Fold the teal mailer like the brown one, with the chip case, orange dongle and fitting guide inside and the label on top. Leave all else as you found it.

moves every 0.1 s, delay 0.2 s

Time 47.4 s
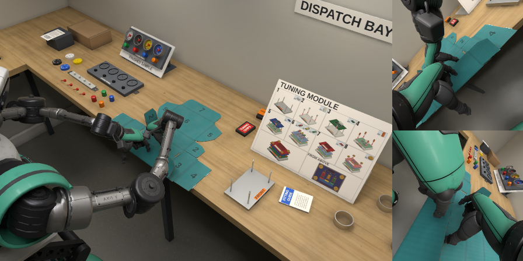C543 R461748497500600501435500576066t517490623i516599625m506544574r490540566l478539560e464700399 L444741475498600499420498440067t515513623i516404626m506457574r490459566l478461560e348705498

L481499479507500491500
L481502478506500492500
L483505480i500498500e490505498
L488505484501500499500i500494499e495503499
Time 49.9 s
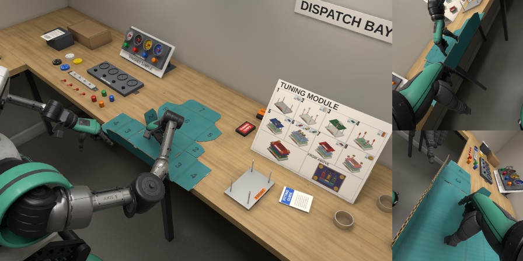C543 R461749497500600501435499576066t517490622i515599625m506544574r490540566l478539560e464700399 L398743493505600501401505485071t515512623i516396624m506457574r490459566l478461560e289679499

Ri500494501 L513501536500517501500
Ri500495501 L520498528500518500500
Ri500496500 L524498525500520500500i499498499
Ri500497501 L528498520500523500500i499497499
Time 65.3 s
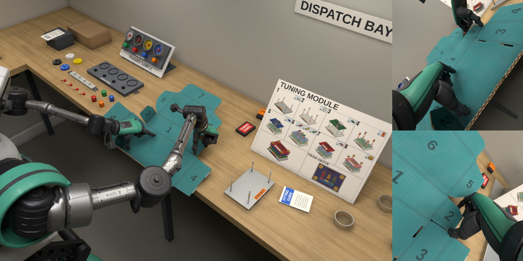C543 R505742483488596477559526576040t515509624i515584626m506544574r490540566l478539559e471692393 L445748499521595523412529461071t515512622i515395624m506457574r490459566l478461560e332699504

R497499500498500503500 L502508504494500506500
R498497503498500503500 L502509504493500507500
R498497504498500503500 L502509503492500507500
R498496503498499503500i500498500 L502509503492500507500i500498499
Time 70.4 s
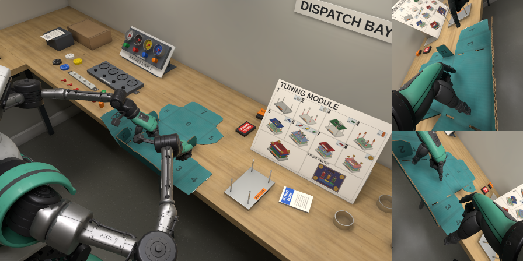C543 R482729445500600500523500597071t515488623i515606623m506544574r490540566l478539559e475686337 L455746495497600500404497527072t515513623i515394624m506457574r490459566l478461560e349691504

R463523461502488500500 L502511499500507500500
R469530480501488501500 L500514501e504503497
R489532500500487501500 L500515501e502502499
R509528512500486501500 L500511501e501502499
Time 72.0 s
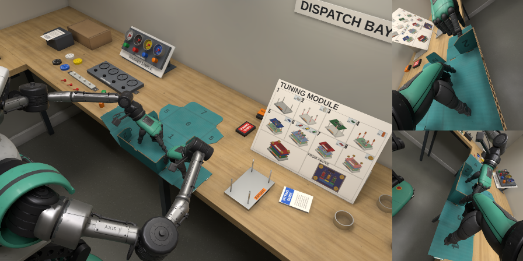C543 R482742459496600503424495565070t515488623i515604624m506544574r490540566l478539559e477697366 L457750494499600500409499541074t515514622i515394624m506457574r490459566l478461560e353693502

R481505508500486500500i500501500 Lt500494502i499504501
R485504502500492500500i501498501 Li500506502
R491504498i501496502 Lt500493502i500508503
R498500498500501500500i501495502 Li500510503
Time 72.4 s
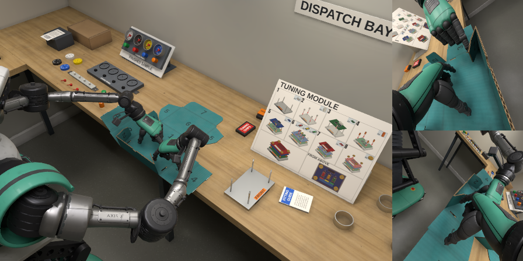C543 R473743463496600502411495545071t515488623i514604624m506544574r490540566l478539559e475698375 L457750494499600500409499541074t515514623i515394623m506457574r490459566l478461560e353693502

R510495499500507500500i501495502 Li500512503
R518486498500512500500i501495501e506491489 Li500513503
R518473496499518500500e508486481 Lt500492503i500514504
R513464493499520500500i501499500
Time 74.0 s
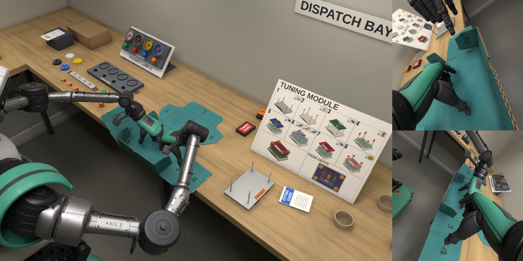C543 R479726459497600503432496573070t515488623i516602625m506544574r490540566l478539559e479692363 L457750494500600500409500541071t515512623i515397624m506457574r490459566l478461560e353693502

R502510478503516501500
R501516463504526502500
R500519453505533503500
R499521449506536503500
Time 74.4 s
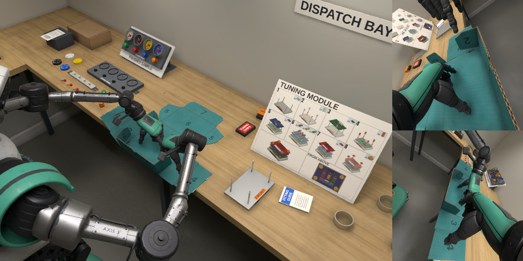C543 R480730451497600507448492585070t515488623i516603625m506544574r490540566l478539559e477691348 L457750494500600500409500541071t516512623i515396624m506457574r490459566l478461560e353693502

R498521454506535502500 Lt500491503
R497519469506528501500 Lt500492502
R496517485505521501500
R496516494505517500500
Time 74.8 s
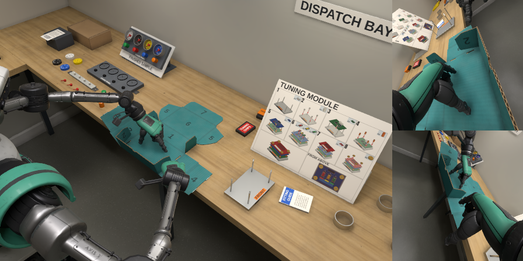C543 R478738433501599517492483598070t515488623i516603625m506544574r490540566l478539559e469675322 L457750494500600500409500541070t515512623i515397624m506457574r490459566l478461560e354693502

R495516495505516500500
R494516495504515500500
R494516497504514500500 Lt500493502
R494516499504514499500
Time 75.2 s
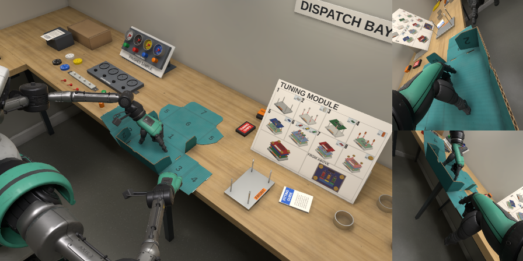C543 R476744431505597523514477596070t515488623i516603625m506544574r490540566l478539559e467671318 L457750494500600500409500541070t515511623i515397624m506457574r490459566l478461560e353693502

R494516501505515499500
R494516501505515499500 Lt500495501
R493523502506521498500 Lt500497501
R490531505507528496500 Lt499500500
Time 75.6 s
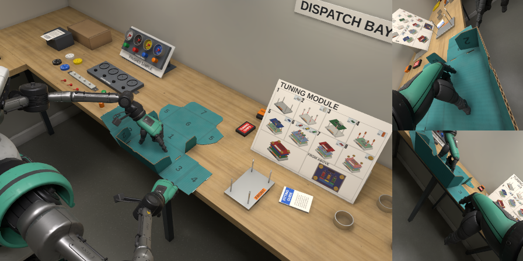C543 R474750430511595527532470590070t515488623i516603625m506544574r490540566l478539559e467674319 L457750494500600500409500541069t515511623i515397624m506457574r490459566l478461560e353693502

R490533510507531496500e497562522 Lt499503499
R495530515506528496500 Lt499504498
R503518519503519497500
R509505519
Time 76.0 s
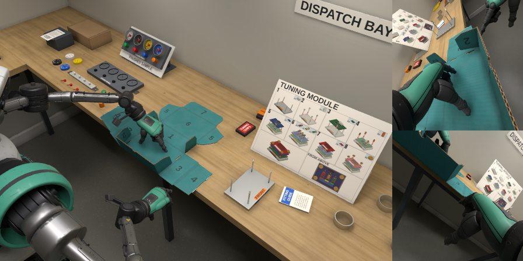C543 R471762434527592530561460569070t515488623i516603625m506544574r490540566l478539559e466695326 L457750494500600500409501541071t515513622i515398625m506457574r490459566l478461560e353693502

R511488515 Lt499502499
R507475508 Lt500502500
R500467505
R496464507499499500500 Lt500499502
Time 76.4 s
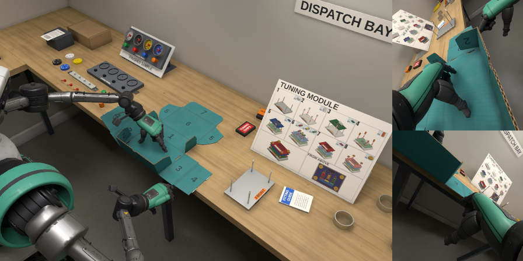C543 R474757439530591528565459564069t515488623i516602625m506544574r490540566l478539559e466700331 L457750494501600499409501541074t514516620i515398625m506457574r490459566l478461560e353693502

R490466511498497502500i500505498 Lt501498502
R487468514496494504500i500506498 Lt501496501
R486473515494491506500i500507498 Lt501495501
R486478515492489507500 Lt501494501
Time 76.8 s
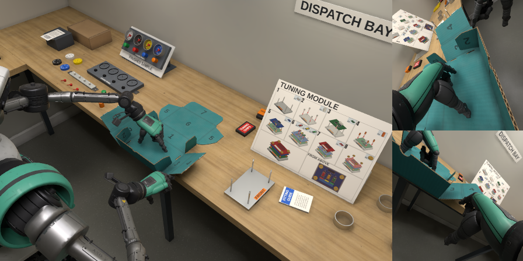C543 R470746442527593526564463567070t515488623i515602625m506544574r490540566l478539559e468698332 L457750494501600499409501541075t514517621i515397625m506457574r490459566l478461560e353693502

R490484513491487507500i500507497 Lt501494502
R493489510490485507500 Li501512503
R502496500492483505500 Lt501495502
R512503489495482503500 Lt502494502
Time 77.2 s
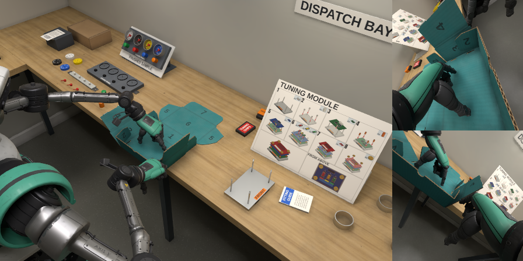C543 R465739446514597518555477581071t515488623i514605624m506544574r490540566l478539559e472695336 L457750494500600500409500541072t515514622i515397625m506457574r490459566l478461560e353693502

R519507479497480502500i501505498
R520507474497478502500 Lt501494502
R513503476496475502500
R503499482495473502500
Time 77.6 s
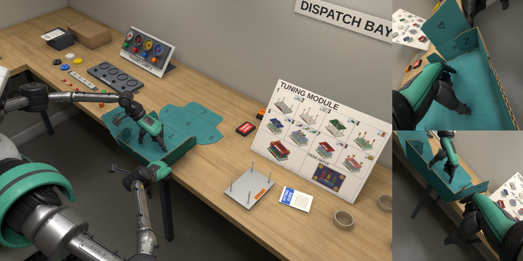C543 R470741439506599514531484594072t515488623i515606623m506544574r490540566l478539559e471682326 L457750494500600500409500541071t515513622i515397625m506457574r490459566l478461560e353693502

R484495501495479501500i501502499
R465495521495489501500i501500500 Li501511502
R463496531496496501500i500499500e512530532
R477496529 Lt502494502
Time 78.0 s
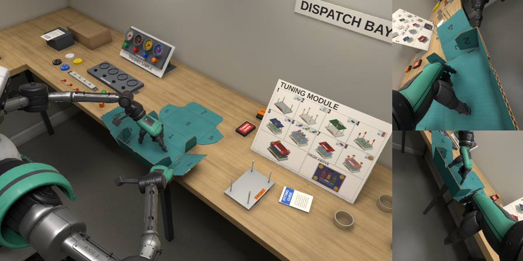C543 R465740438501600509504491600071t515488623i516605624m506544574r490540566l478539559e471680326 L457750494500600500409500541071t515513623i515397625m506457574r490459566l478461560e353693502

R494496522 Li501512503
R502497514
R504498506500500500500
Ri500506498 Lt501494502
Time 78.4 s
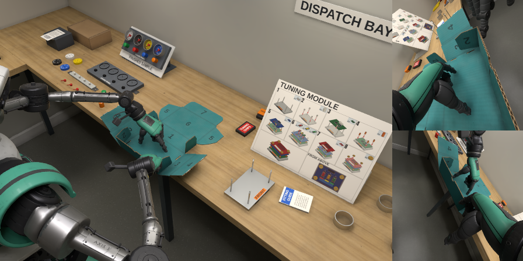C543 R459738447501600507504493600069t515488623i516601625m506544574r490540566l478539559e474688336 L457750494500600500409500541071t515512623i516397624m506457574r490459566l478461560e353693502

R498493497i499507498
R495484494t500504501i499502499 Lt501493502
R497475500500496498500t500512502i499492501
R501470510501490495500t500517502i500487502
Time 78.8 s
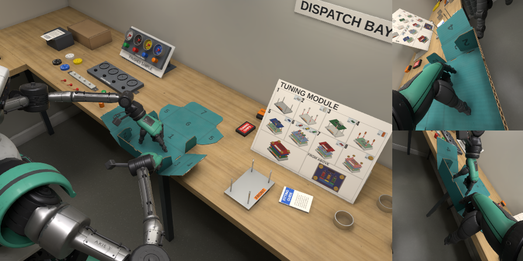C543 R459735446501600507503493600071t515489623i515605624m506544574r490540566l478539559e474686335 L457750494500600500409500541070t515512623i516397624m506457574r490459566l478461560e353693502

R510474524501481493500t500514501i500485501
R520483536501473491500t500510500i500488500
R532493545501470492500t500509500i500489500
R542499550500470493500t500511500i500489500
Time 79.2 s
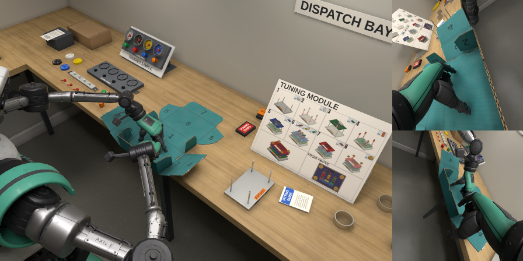C543 R464724456509599509474493596044t515506625i515587625m506544574r490540566l478539559e477687343 L457750494500600500409500541070t515512623i515397624m506457574r490459566l478461560e354693502

R548503550499472495500t500507500i501495500m500500499r500500499
R549504550499473495500t500498500i500500499m500500499r500500499
R547505547500479496500t500500499i500498500m501500500r501500500
R543507546500486497500t500502499m500500501r500500501
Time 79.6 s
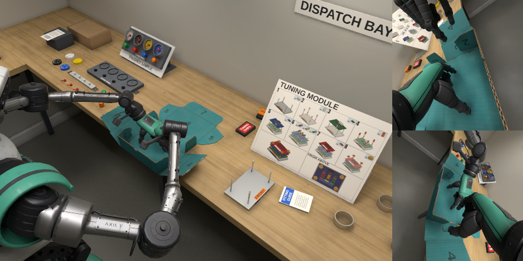C543 R482725475511599512439498579034t515513625i515581625m506544574r490540566l478539559e478691368 L457750494500600500409500541070t515512623i516397624m506457574r490459566l478461560e353693502

R539509542500493498500 Li500512503
R533509535500497498500t500508499i500492499m499500500r500500499
R526508526t499500500i500499500r500500499
R516505514t500500501i500501500 Lt502493501
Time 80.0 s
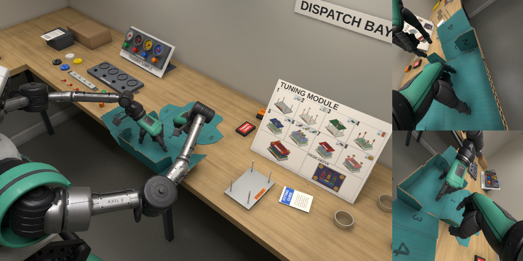C543 R494727489511599512431498573029t515516624i515577625m506544575r490540566l478539559e473687393 L457750494500600500409500541070t515512623i515397624m506457574r490459566l478461560e353693502

Rt500498501
hold
Lt501495501
Lt501497500
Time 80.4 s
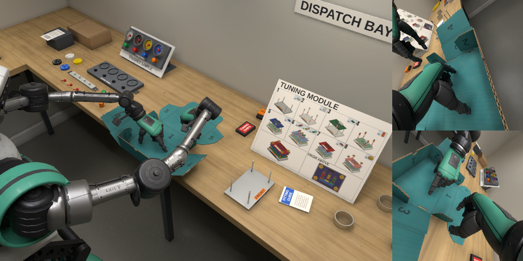C543 R498728492512599513431499573029t515516625i515577625m506543574r490540566l478539559e470685399 L457750494500600500409500541069t516511623i515397624m506457574r490459566l478461560e353693502

hold
hold
Lt501497501
Lt501497501
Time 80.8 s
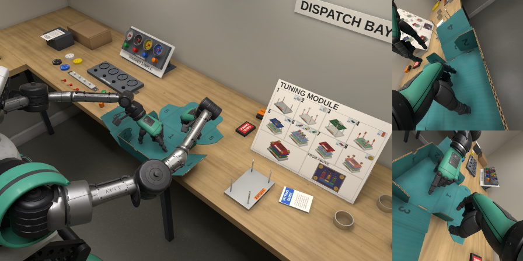C543 R498728492512598513432499573029t515516625i515577625m506543574r490540566l478539559e471685399 L457750494500600500409500541069t516511622i515397625m506457574r490459566l478461560e354693502

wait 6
L497511501
Lt500497500
hold
hold
Lt501496501
hold
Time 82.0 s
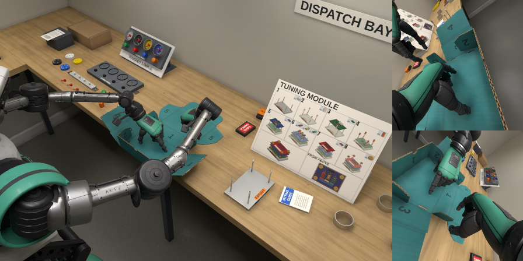C543 R498728492512598513432499573029t515516625i515577625m506543574r490540566l478539559e471685399 L457750494500600500409500541069t515511622i515397625m506457574r490459566l478461560e354693502

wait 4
Li502511502
hold
hold
Li501512503
hold
hold
R501506501
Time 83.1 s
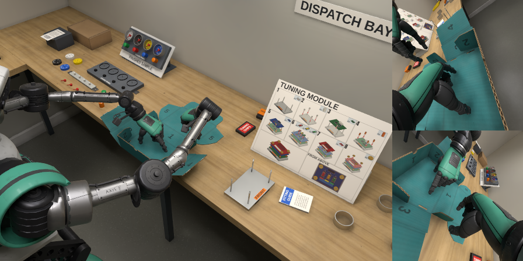C543 R498728492512598513432499573029t515516625i515577625m506543574r490540566l478539559e471685399 L457749494500600500409500541069t516511623i515397624m506457574r490459566l478461560e354693502

R500511501
R500520501
R500524501
R500522501 Lt500497501
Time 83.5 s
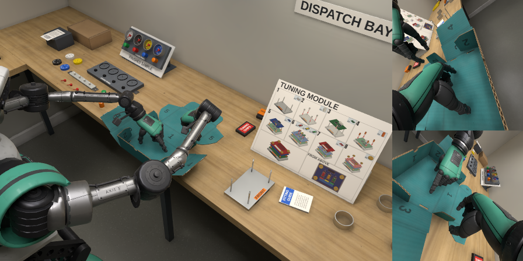C543 R498732492512598513432499573029t515516625i515577625m506543574r490540566l478539559e470687399 L457749494500600500409500541069t515511623i515397624m506457574r490459566l478461560e354693502

R500516501
hold
R501503501 Lt500497500
hold
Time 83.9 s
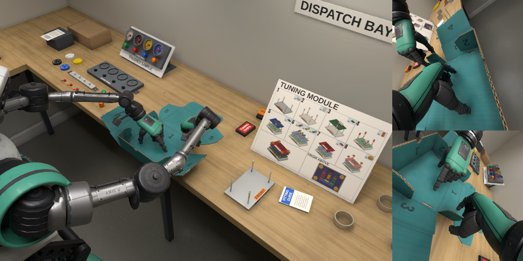C543 R497739492512598512432499573029t515516625i515577625m506543574r490540566l478539559e469689400 L457749494500600500409500541069t515511623i515397625m506457574r490459566l478461560e353693502

Rt500506500i500495500
Lt500496501
Rt500506500i500495500
Rt500505500i500495500
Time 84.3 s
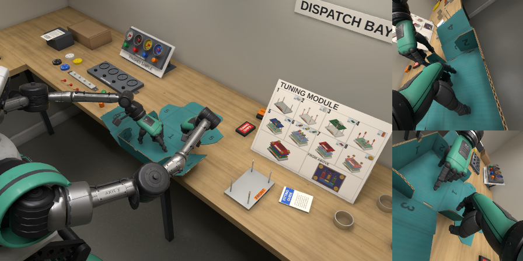C543 R498739492512598513432499573022t515521625i515574625m506543574r490540566l478539559e469689400 L457749494500600500409500541069t515511622i515397624m506457574r490459566l478461560e353693502

Rt500505500i500495500
Rt500505500i500495500
Rt500505500i500495500
Rt500505500i500495500
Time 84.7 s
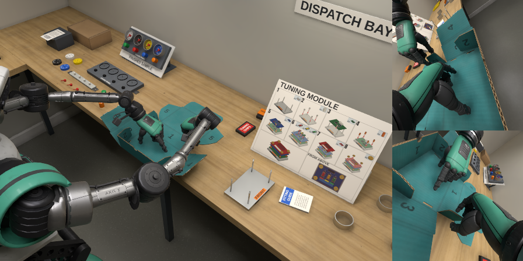C543 R498739492512598513432499573016t515526625i516569626m506543574r490540566l478539559e469689400 L457749494500600500409500541069t515511622i515397624m506457574r490459566l478461560e353693502

Rt500505500i500495500
Rt500505500i500495500
Rt500505500i500495500
Rt500505500i500494500
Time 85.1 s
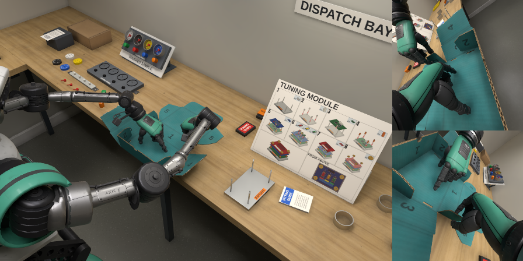C543 R498739492512598513432499573007t515531625i516564626m506543574r490540566l478539559e469689400 L457749494500600500409500541069t515511623i515397624m506457574r490459566l478461560e353693502

Rt499506500i500494500
Rt499506500i500494500
Rt500506500i501494500
Rt500506500i501494500
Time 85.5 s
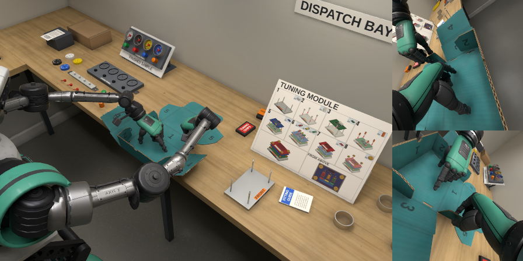C543 R498739492512598513432499573000t515538625i516557626m506543574r490540566l478539559e469689400 L457749494500600500409500541069t515511623i515397624m506457574r490459566l478461560e353693502

R500501500501500499500t501507498i501493498
R499500499503500497500t502516493i503484493m501500497r500501498l501500498e508504484
R497500496507500494500t503525488i504477488r500500497 Lt500497500
R494498493510500491500t503528487i504477487m501500497l501501497
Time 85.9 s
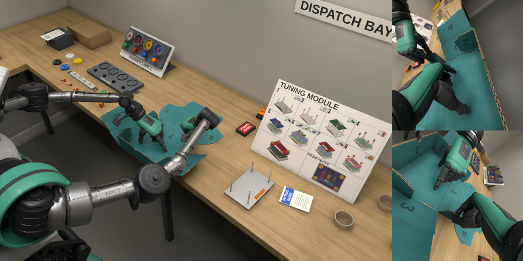C543 R497739492514598514432499573000t515540625i517553626m506543574r490540565l478539559e470690397 L457749494500600500409500541069t515511623i515397624m506457574r490459566l478461560e354693502

R492497491513500489500t503527488i504475487m500500497r500500497
R491497491513499489500m500500497r500500497l501500498 Lt500496501
R491498491513499489500m500500497l500500498
R490499491513500489500m500500497r500500497l500500498
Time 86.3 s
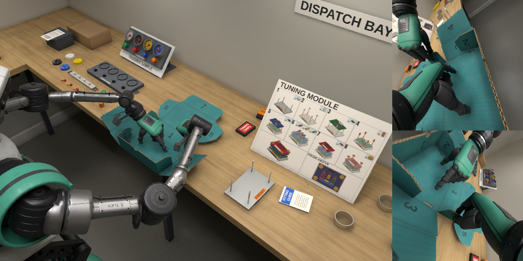C543 R495737490530590532431497572000t514542624i516554626m507544569r490540561l479540555e475696382 L457749494500600500409500541069t515511622i516397625m506457574r490459566l478461560e353693502

R490500491514500488500
R489501491514500488500t505525489i505473487m500500497r500501497l500501498
R489503490512499489500
R488504490510499491500m500500497r500501498l500501498
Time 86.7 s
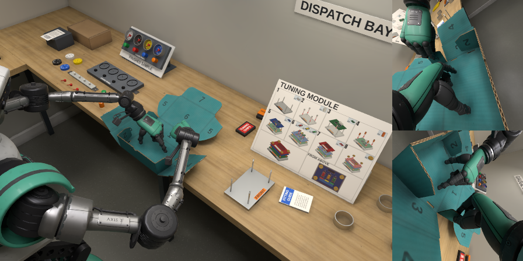C543 R492736488542578546431495572000t513543624i516555626m507544566r490540559l479540553e475699368 L457749494500600500409500541069t515511623i517397625m506457574r490459566l478461560e353693502

R487505490505500496500 Li499511502
R486506491499500502500
R486507492494502507500t506524489m500501499r499501499l500501499
R487509494493504510500 Li499512502
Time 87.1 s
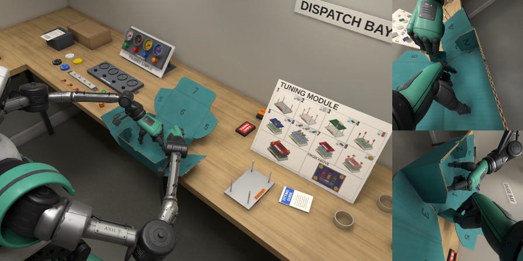C543 R488736484548570553430494571000t513544624i516555626m507544564r490541557l478541552e475701360 L457749494500600500409500541068t515510623i516397624m506457574r490459566l478461560e354693502

R488511496494506511500 Lt501497500
R489512497495507512500
R489514497495508512500t509523490r500501499
R489516498496509512500e498504500 Lt501497501
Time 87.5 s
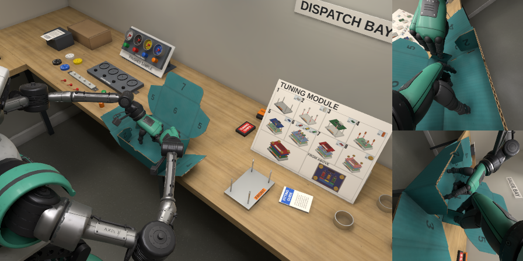C543 R483738482542579545437489577000t511544624i516555626m507545563r490542556l478542551e474701360 L457749494500600500409500541068t515510622i515397624m506457574r490459566l478461560e354693502

R490516499497508511500 Li499511503
R492515500497506508500
R495513501498504506500 Lt502497501
Rt511523490
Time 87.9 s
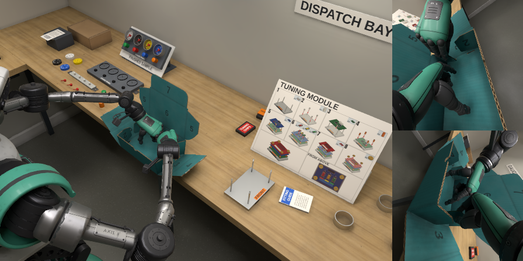C543 R480741481536585539448484584000t511544624i516555626m507545563r490543556l478542551e474703360 L457749493500600500409500541068t514510623i515398625m506457574r490459566l478461560e354693502

hold
hold
Li500511502
Lt503498500
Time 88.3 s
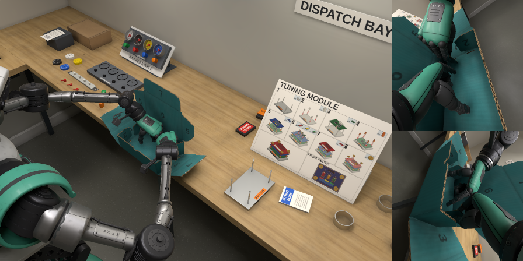C543 R479742481535586538450483585000t512544624i516555626m507545563r490543556l478542551e473703360 L457749494500600500409500541067t515509623i515398625m506457574r490459566l478461560e354693502

Lt503499500
L497509503
Rt511523489i505473487 L496501504t503498501
L494490505t501488503i500513503
L491474508t499484502i501513501
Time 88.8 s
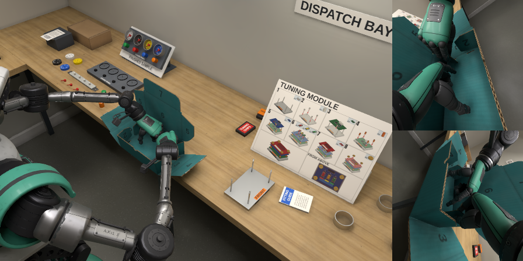C543 R479742481535586538450483585000t512544624i516555626m507545563r490543556l478542551e473703360 L457749494499600500409499541066t516509623i514399625m506457574r490459566l478461560e353693502

L489461508t498484501i500508499
L487457508500499500500
L485461507501496497500t500492499i500507499e477482511
L481471505504488491500t500495500
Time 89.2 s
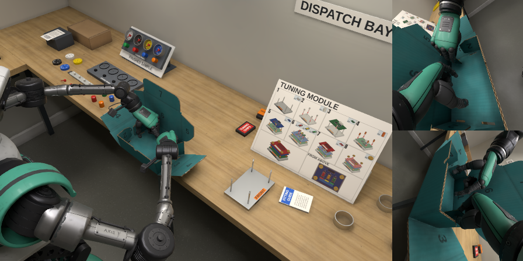C543 R479742481535586538450483585000t513543624i516555626m507545563r490543556l478542551e473703360 L452736497498600501408498540042t515492625i515414626m506457574r490459566l478461560e349688505

L476481505505484485500t500492500i501511500m500500499r500500499l501500499
L469488508506487482500t500499500i500502500m500499500r500501500l501500500
L463490516506495482500t500498500i500503500
Rt512523490 L457493529506506486500t500496499i500506499m500500501
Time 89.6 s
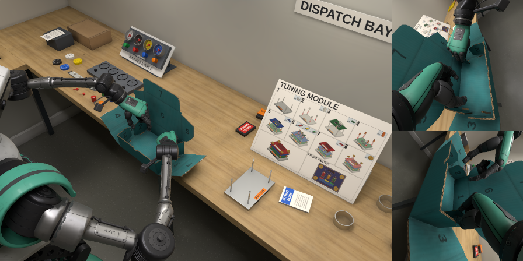C543 R479742481535586538450483585000t513543624i516555626m507545563r490543556l478542551e473703360 L444727499515598508404513524030t515485625i515423625m506457574r490460566l479460559e330685509

L452494540506516489500t501483497i502519497m500500498r500500498l500500498
L450494546507521490500t500499500i499500500m500501500r500499500l500501500
L450496546506522490500i499494501
L452501546505522489500t499508501l500500501
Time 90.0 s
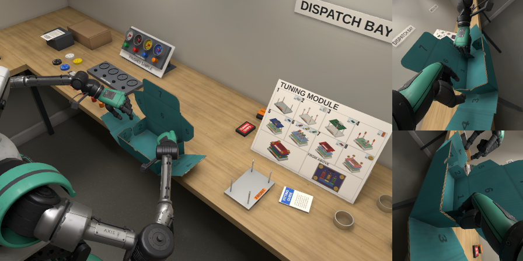C543 R479742481535586538450483585000t514543624i516555626m507545563r490543556l478542551e473703360 L426723513534593513413527541015t516475623i516434624m506456573r490460565l479461558e307683506

L454506545503523486500m500500501
L458515543501521484500e496512495
L464524537498516483500
L477535525495504485500
